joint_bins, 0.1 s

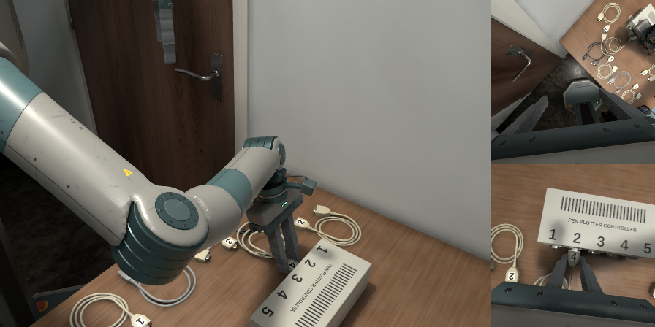R joints 52 42 -77 97 -136 85 -70, 607 -314 43, 17 -23 -96, -80 -60 -1, 30. L joints 133 20 -124 129 116 -56 88, 427 76 402, 0 0 -100, 0 -100 0, 128. Torso joints 838. Camera 342 -933 763, 22 79 -57, 96 -26 0

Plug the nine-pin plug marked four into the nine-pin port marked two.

128 128 128 127 128 128 127 36 128 128 128 128 128 128 128 255 128
